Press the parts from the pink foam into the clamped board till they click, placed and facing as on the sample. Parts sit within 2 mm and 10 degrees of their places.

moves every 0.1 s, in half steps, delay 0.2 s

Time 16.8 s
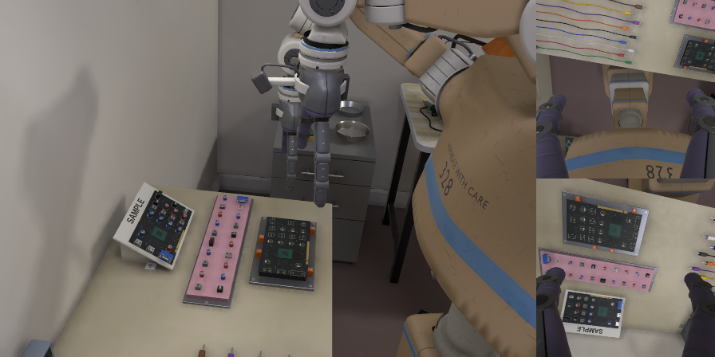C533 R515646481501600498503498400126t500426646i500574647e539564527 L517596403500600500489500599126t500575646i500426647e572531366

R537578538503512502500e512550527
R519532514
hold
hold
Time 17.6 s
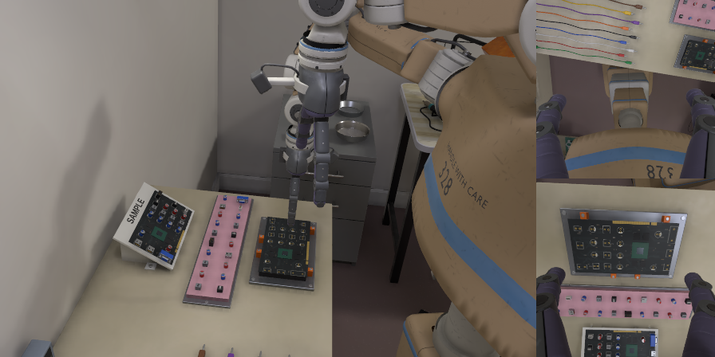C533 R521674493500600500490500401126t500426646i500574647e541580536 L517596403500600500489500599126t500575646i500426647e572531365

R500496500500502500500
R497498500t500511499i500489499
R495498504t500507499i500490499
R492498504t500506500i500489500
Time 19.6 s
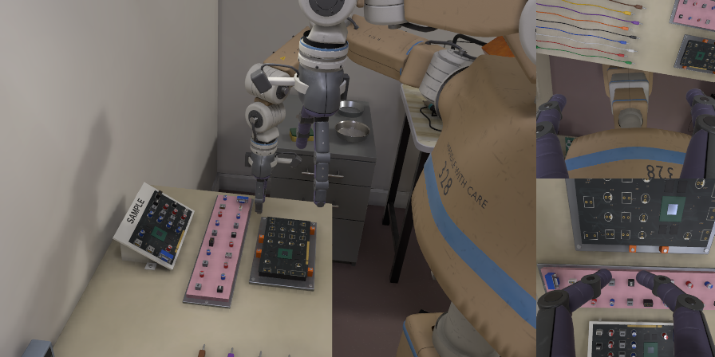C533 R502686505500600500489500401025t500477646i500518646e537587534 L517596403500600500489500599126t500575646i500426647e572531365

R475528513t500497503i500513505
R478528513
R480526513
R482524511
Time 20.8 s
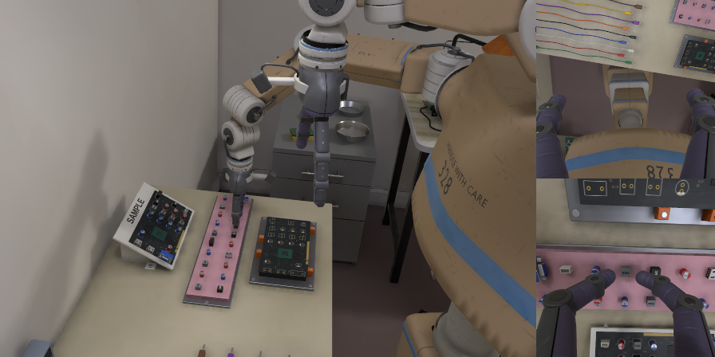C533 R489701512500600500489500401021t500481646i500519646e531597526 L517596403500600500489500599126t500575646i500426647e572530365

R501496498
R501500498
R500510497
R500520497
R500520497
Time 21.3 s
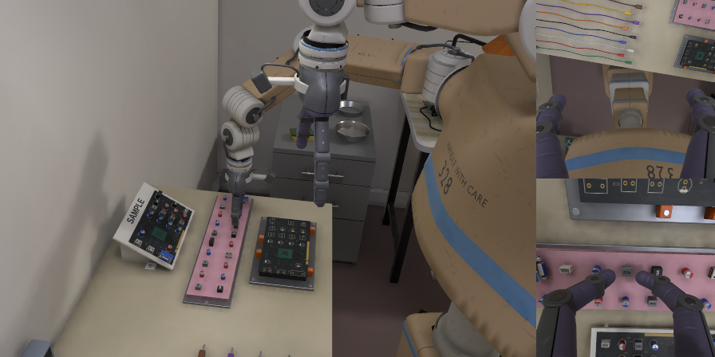C533 R489702512500600500489500401021t500481646i500519646e530597526 L517596403500600500489500599126t500575646i500426647e572530365

R502512497
R501504498
hold
hold
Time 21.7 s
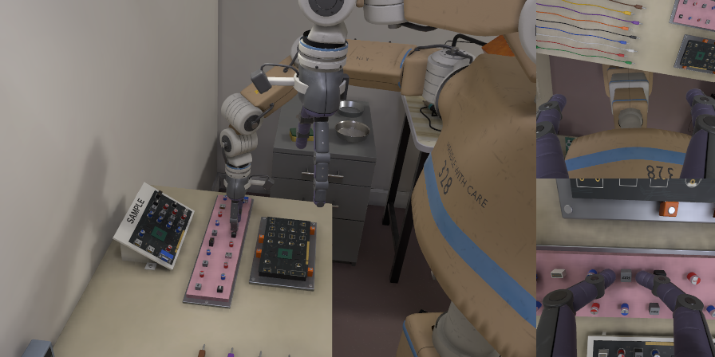C533 R488706512500600500489500401021t500481646i500519646e530600524 L517596403500600500489500599126t500575646i500426647e572530365

R504498498
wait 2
R503498500
R501498498t500505500i500496500
R501498498
Rt500505500i500496500
Rt500505500i500495500
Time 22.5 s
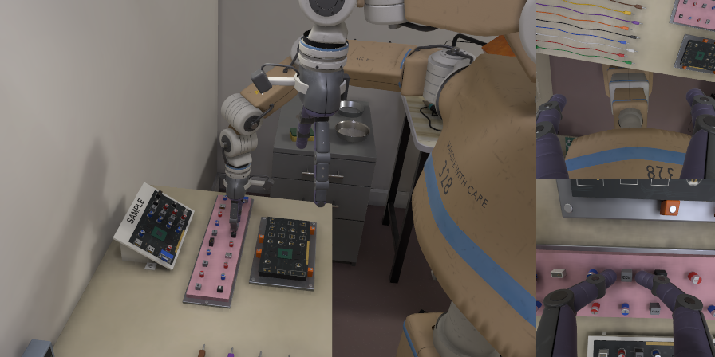C533 R488706512500600500489500401017t500483646i500517646e529600524 L517596403500600500489500599126t500575646i500426647e572530365

Rt500505500
Rt500505500i500495500
Rt500502499i500496499
Rt500505497i500491496
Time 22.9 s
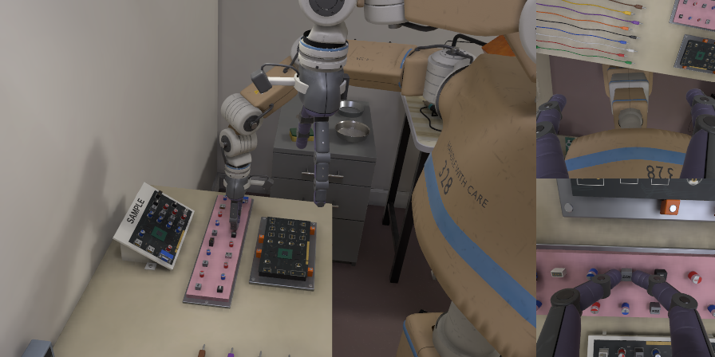C533 R488706512500600500489500401009t500488647i500514647e529600523 L517596403500600500489500599126t500575646i500426647e572530365

Rt500509495i500486493
Ri500487494
R504494498t500510496
R504476498t500509497
R505458496i500487495
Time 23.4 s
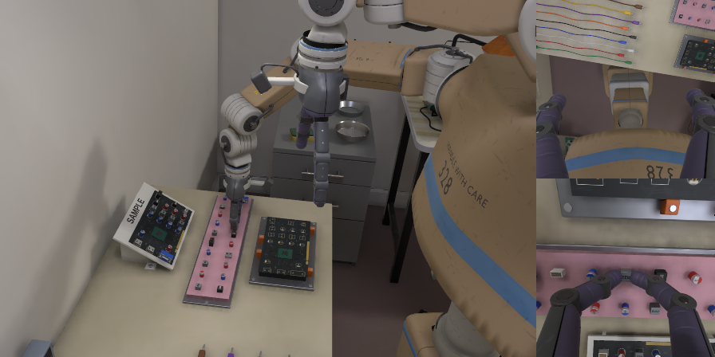C533 R488706512500600500489500401007t500488645i500512646e529600523 L517596403500600500489500599126t500575646i500426647e572530365

R524458491
R549468482
R577482471
R596492462
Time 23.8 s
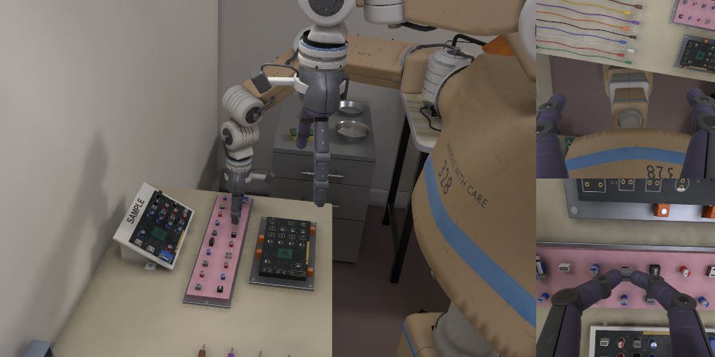C533 R490700512500600500489500401007t500489646i500512646e531597527 L517596403500600500489500599126t500575646i500426647e572530365

R588496466
R567500475
R535508487
R513516492
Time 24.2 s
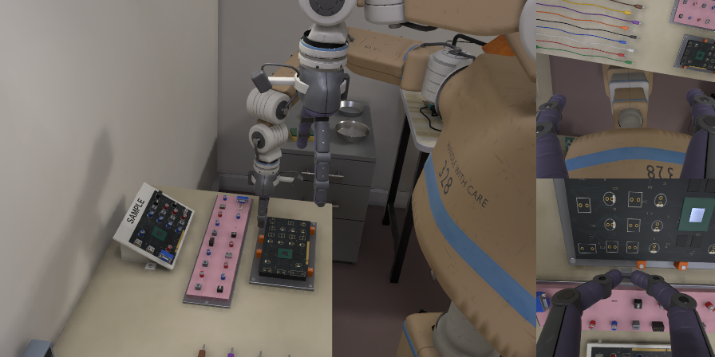C533 R507698506499600500489500401007t500489646i500512646e538595535 L517596403500600500489500599126t500575646i500426647e572530365

R504514498
R501508498
R501502498
R502500497
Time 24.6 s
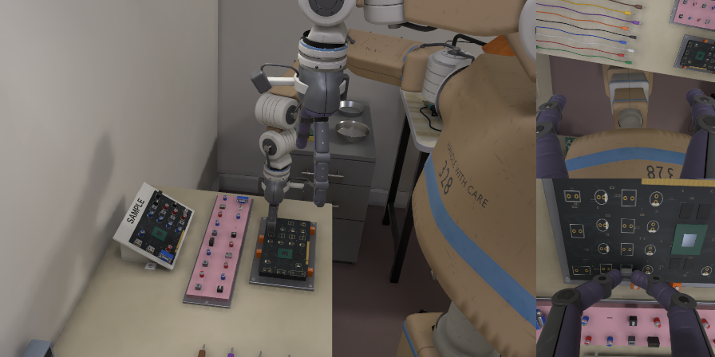C533 R511701504500600500489500401007t500489646i500512646e539597535 L517596403500600500489500599126t500575646i500426647e572531365

R504500498
hold
hold
R501496498
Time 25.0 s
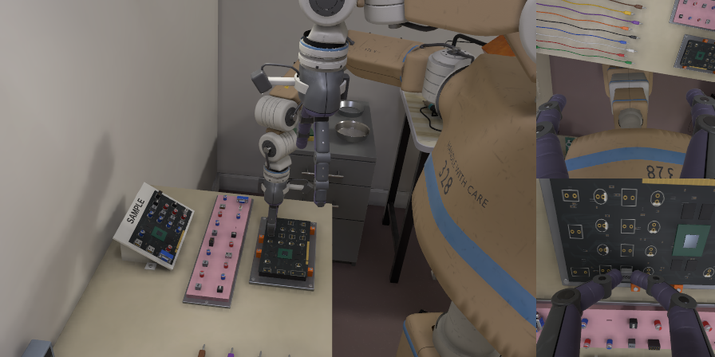C533 R511702504500600500489500401007t500489646i500512646e539598535 L517596403500600500489500599126t500575646i500426647e572530365

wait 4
R504494498
hold
R502494497
R502496497
hold
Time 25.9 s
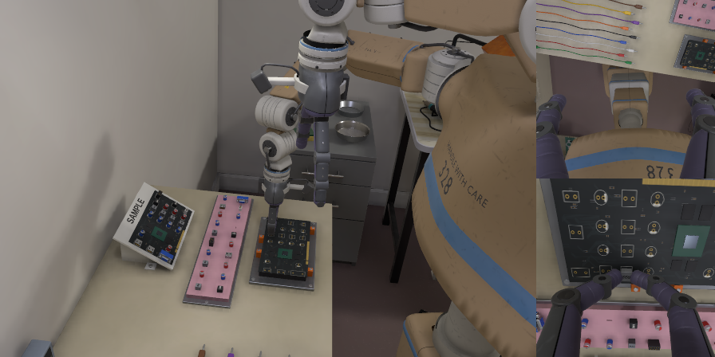C533 R511702504500600500489500401007t500489646i500512646e539598535 L517596403500600500489500599126t500575646i500426647e572530365

hold
R501498498
R500500500
hold
R501500498
R502502497
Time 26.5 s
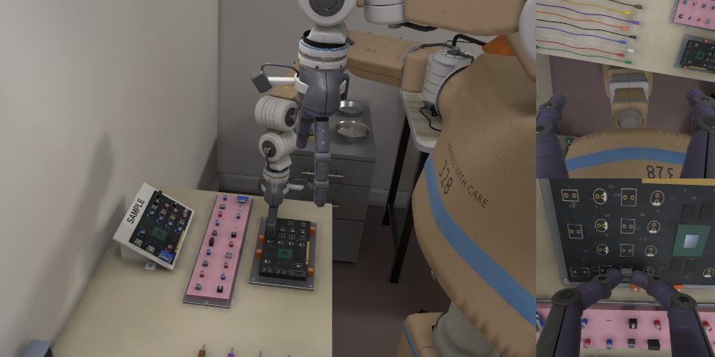C533 R511702504500600500489500401007t500489646i500512646e539598535 L517596403500600500489500599126t500575646i500426647e572530365

R501504498
hold
hold
R504496498
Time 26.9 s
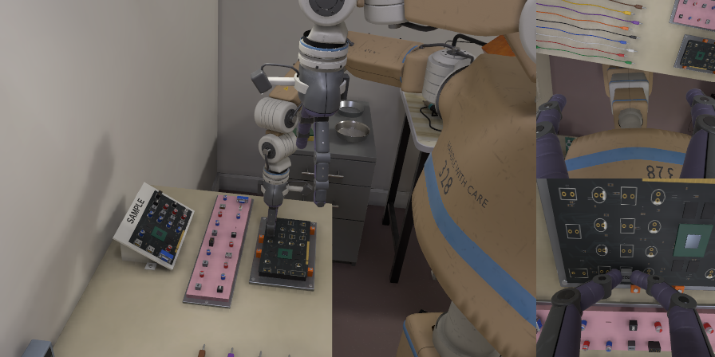C533 R511703504500600500489500401007t500489646i500512646e538598535 L517596403500600500489500599126t500575646i500426647e572530365

hold
Rt500507497i500489496
Rt500503499i500496499
Rt500499500i500501500
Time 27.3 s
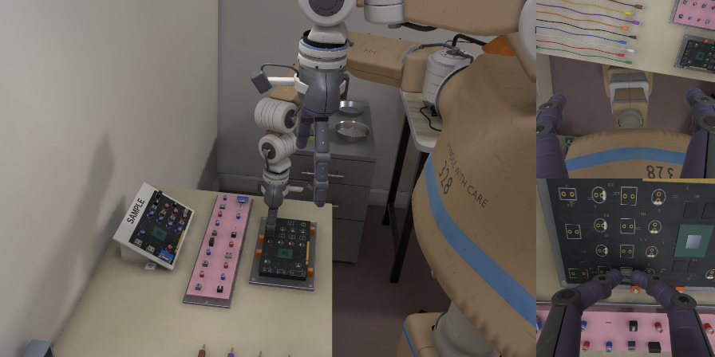C533 R511703504500600500489500401007t500489646i500512646e538598535 L517596403500600500489500599126t500575646i500426647e572530365

Rt500497500i500503500
Rt500496500i500503500
hold
Rt500498500
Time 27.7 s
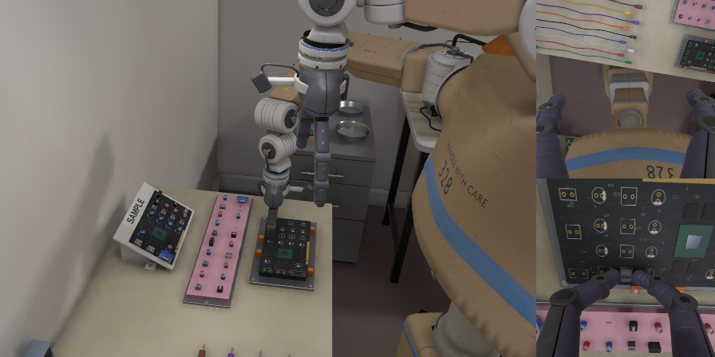C533 R511703504500600500489500401011t500487646i500514647e538598535 L517596403500600500489500599126t500575646i500426647e572530365

Rt500499500
R501496498t500499500
R501486498
R501474498500498500500t500505500i500495500
R502476497
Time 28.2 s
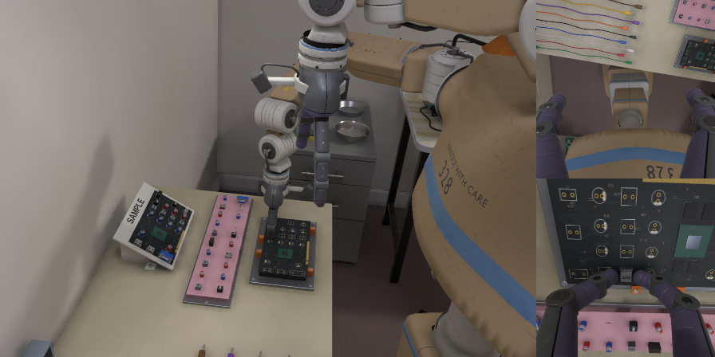C533 R511703504500600500489500401016t500483646i500516647e538598535 L517596403500600500489500599126t500575646i500426647e572530365

Rt500506500i500494500
Rt500506500i500494500
Rt500505500i500494500
Rt500505500i500494500
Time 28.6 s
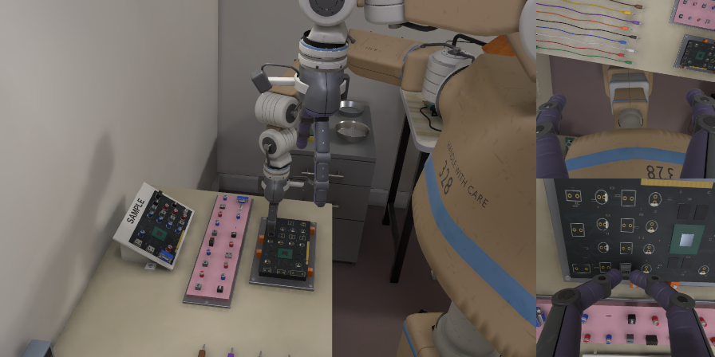C533 R511700504500600500490500401005t500489646i500511647e539597536 L517596403500600500489500599126t500575646i500426647e572530365

R504498498t500504498i500494497
R504506498t500510495i500486493
R503512500t500506498i500492497
R501514498t500504499i500494498
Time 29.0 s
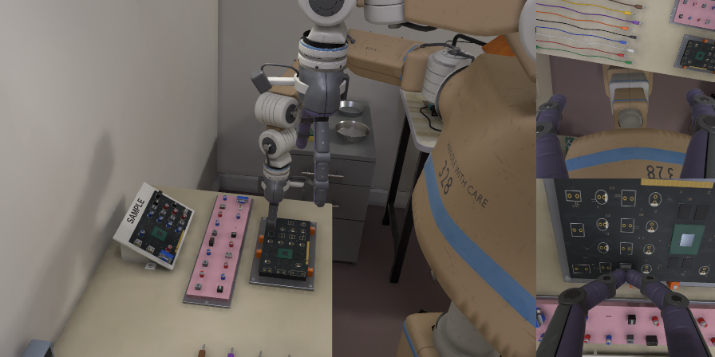C533 R511700504500600500490500401000t500493646i500506647e539597536 L517596403500600500489500599126t500575646i500426647e572530365

R503516500i500495499
R503518500t500509496i500488495
R502516501t500515492i500480490
Rt500518491i500477488
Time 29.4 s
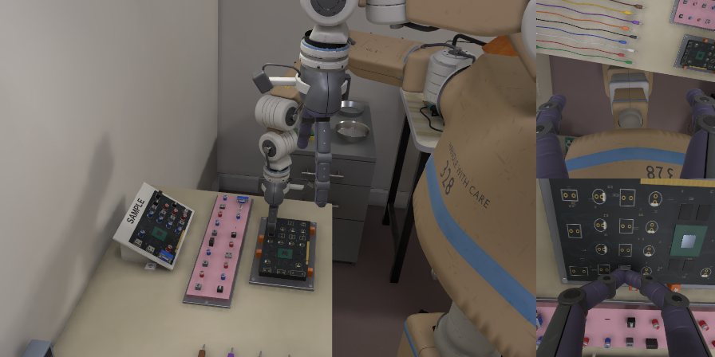C533 R511702503500600500490500401000t500493646i500505645e539598535 L517596403500600500489500599126t500575646i500426647e572530365

hold
R502512501
R502498501t500511494i500484492
R502480504500498500500t500503498i500496498
R495472516500480500500t500484500i500517501
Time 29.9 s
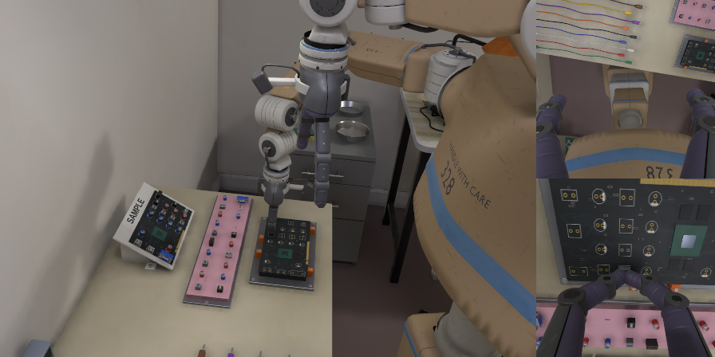C533 R511702503500600500490500401000t500494646i500505645e538598535 L517596403500600500489500599126t500575646i500426647e571531366

R487474530500458500500t500478500i500523501
R472484554502428501500
R462492574502406501500t500490500
R456496587500392500500
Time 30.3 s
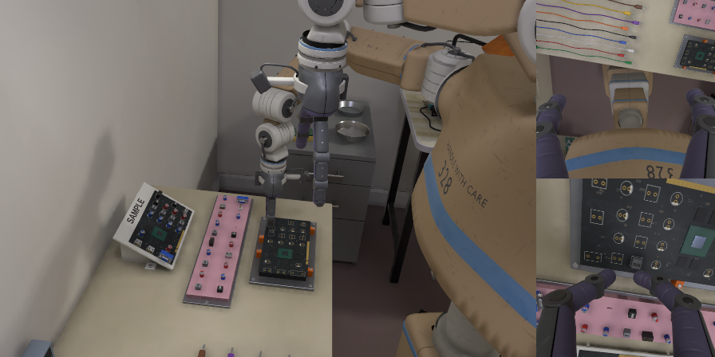C533 R508698508501600500510500400027t500477646i500520646e540596537 L517596403500600500489500599126t500575646i500426647e572531365

R457498590500388500500e498506499
R455500586500388503500e493510492
R457504583500390503500e485518484
R464508571502406501500e478526476
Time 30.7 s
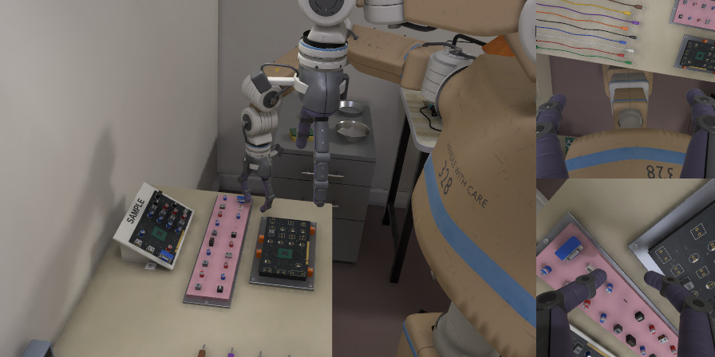C533 R499698526501600499575499433040t500471646i500528647e541595538 L517596403500600500489500599126t500575646i500426647e572531365

R476514552502430501500e477528475
R488510529502462501500e484518481
hold
hold
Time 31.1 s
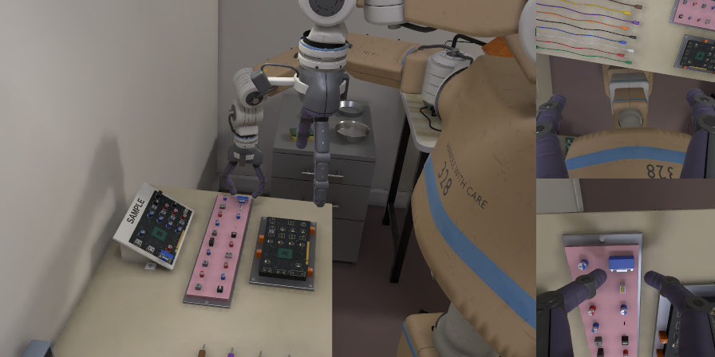C533 R492701540501600499599499487040t500471646i500528647e538599534 L517596403500600500489500599126t500575646i500426647e572531365

R502496497502500501500
hold
R502506497
R501516498
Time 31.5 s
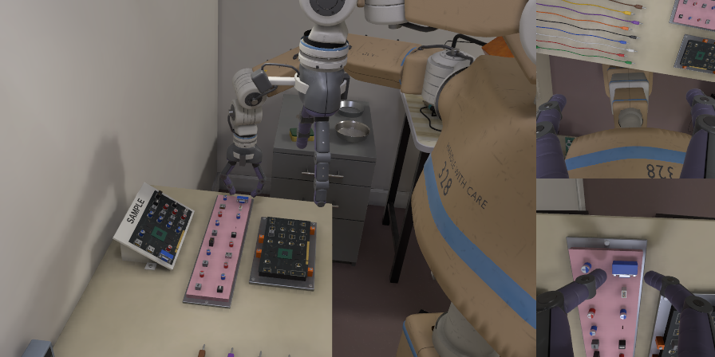C533 R491701540500600500599500489040t500471646i500528647e537599534 L517596403500600500489500599126t500575646i500426647e572531365

R503516500
R503510500t500504500i500495500
R504504498
Rt500504500i500495500
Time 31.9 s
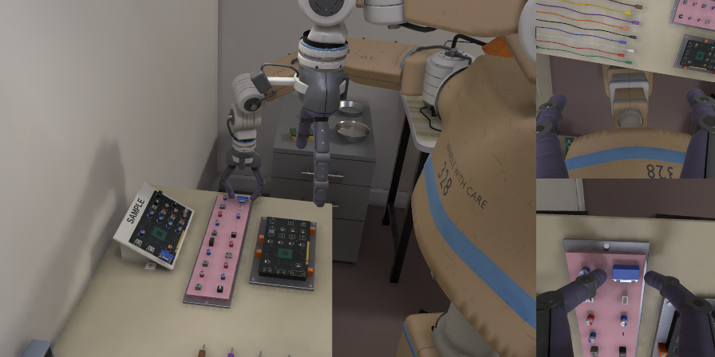C533 R491704541500600500599500489040t500471646i500528647e536601532 L517596403500600500489500599126t500575646i500426647e572531365

Rt500504500i500495500
R502496497t500504500i500495500
Rt500504500i500495500
Rt500505498i500491497
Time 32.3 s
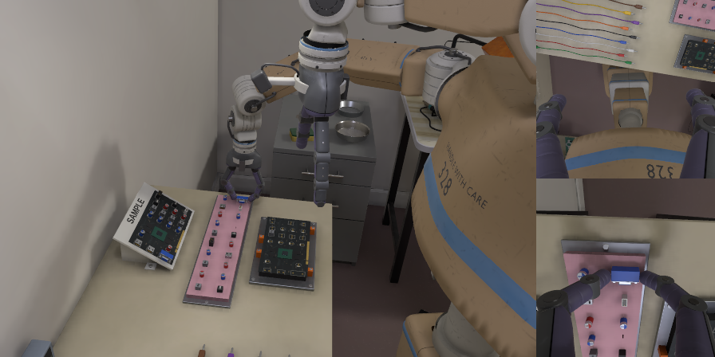C533 R491705541500600500599500489029t500477646i500522647e536602532 L517596403500600500489500599126t500575646i500426647e572531365

Rt500512496i500480492
R504494498t500519492i500471486
R504478498
R504460495t500520492i500473488
R512458477
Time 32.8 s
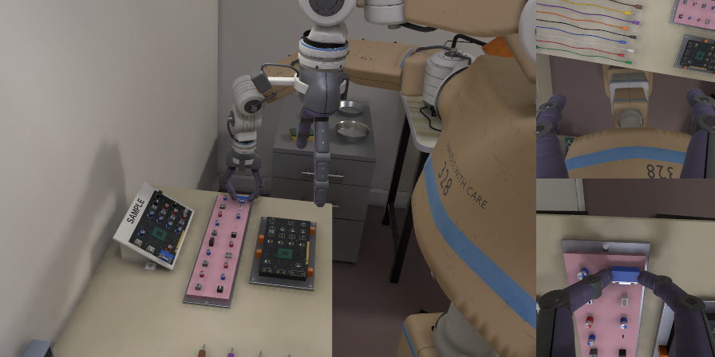C533 R491705540500600500599500489025t500478646i500520646e536602532 L517596403500600500489500599126t500575646i500426647e572531365

R525468454
R541482423
R550492397
R557496385
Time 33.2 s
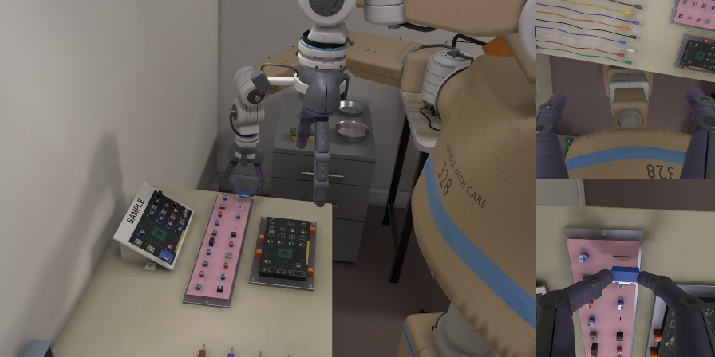C533 R493698536500600500599500489025t500478645i500520646e539597536 L517596403500600500489500599126t500575646i500426647e572531365

R558498383
R558498383
R558498381e472502474
R557496385
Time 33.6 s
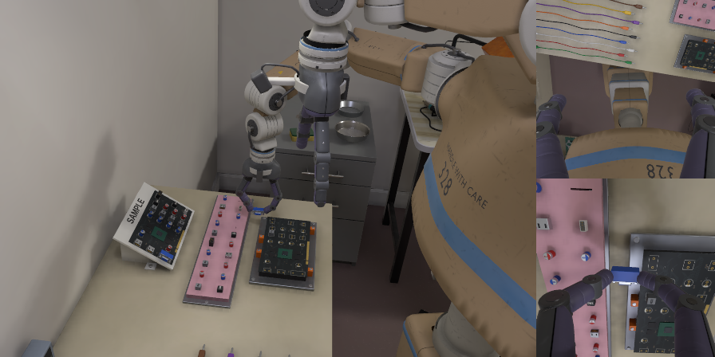C533 R502698518499600501599501489025t500478645i500520646e541597538 L517596403500600500489500599126t500575646i500426647e572531365

R559496382
R558496383
R557498385
R546498402
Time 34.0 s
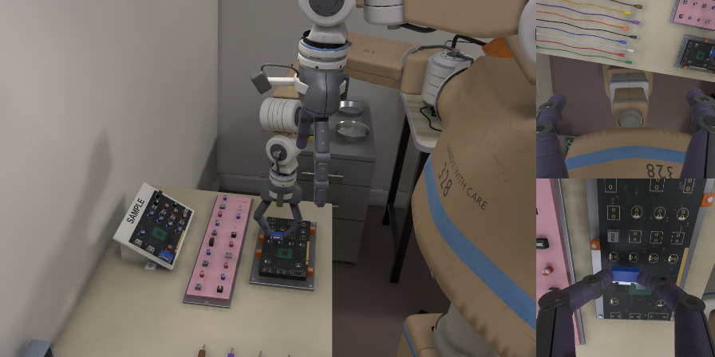C533 R515698491499600500599501490024t500478645i500520646e534598531 L517596403500600500489500599126t500575646i500426647e572531365

R535498431
R522506461
R511514486
R504514498
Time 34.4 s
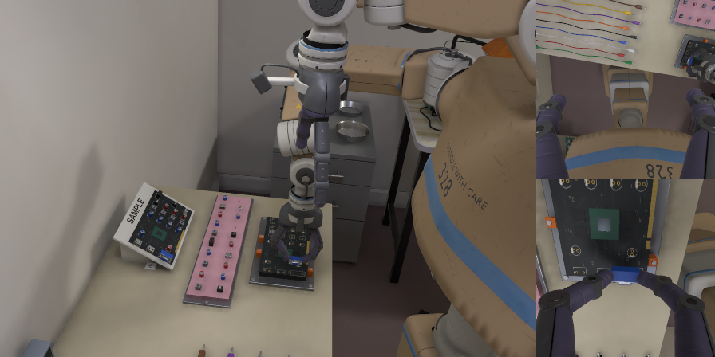C533 R525698471500600500599500490024t500478645i500520646e526602517 L517596403500600500489500599126t500575646i500426647e572531366

R500508500
R501504498
R501502498
hold
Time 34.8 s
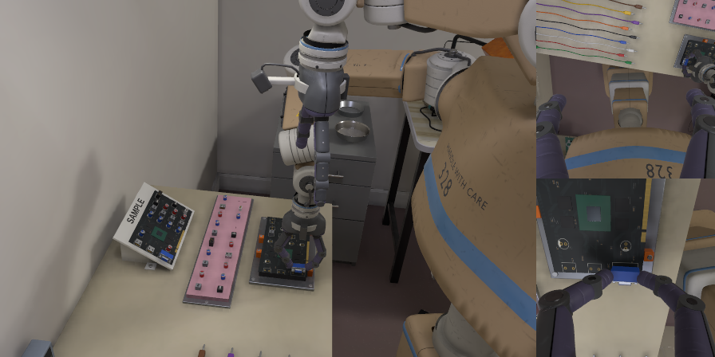C533 R526701470500600500599500489024t500478645i500520646e525604515 L517596403500600500489500599126t500575646i500426647e572531366

R501498498
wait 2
R502500497
R502502497
R502504497
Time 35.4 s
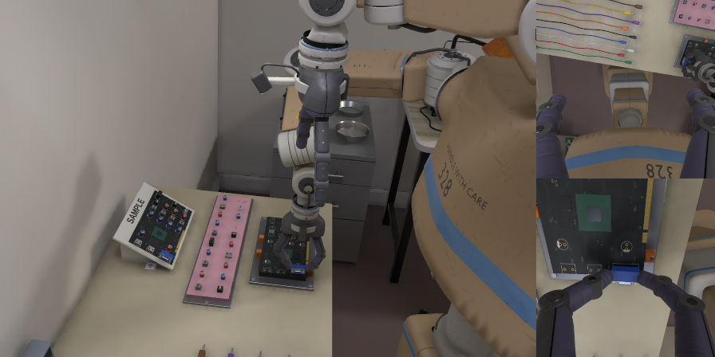C533 R525701470500600500599500489024t500478645i500520646e525605515 L517596403500600500489500599126t500575646i500426647e572531366

R502504497
R503504500
R502500497
hold
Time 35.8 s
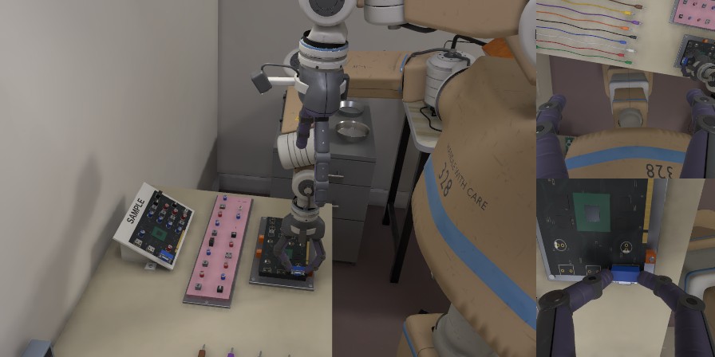C533 R525703469500600500599500489025t500479645i500520646e525605515 L517596403500600500489500599126t500575646i500426647e572531366

hold
Rt500515495i500479493
Rt500505498i500493498
Rt500499500i500501500
